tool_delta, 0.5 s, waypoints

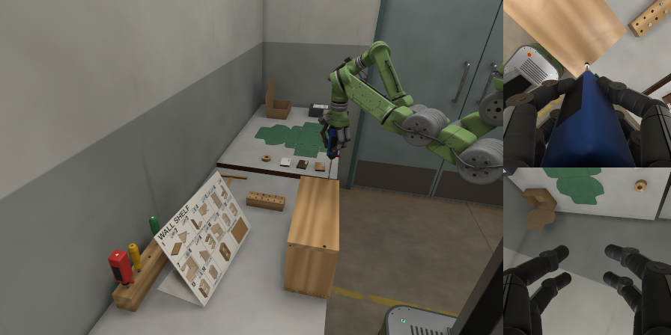R 401 378 1486, -51 58 64, -54 36 -76, 40, tips 19 -28 146, 18 28 147, -18 28 147, -18 -28 147. L 315 527 1049, 2 100 1, -51 0 86, 20, tips 21 17 144, 18 -19 145, -18 -16 144, -18 17 144. Base. Camera 916, 0 51 86, 100 1 0

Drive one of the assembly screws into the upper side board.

R500500501500500500499t500499500i500500500m500501500r500500500 L500501511500499503485t497468480i500547468m500544468r500455468 B500500500
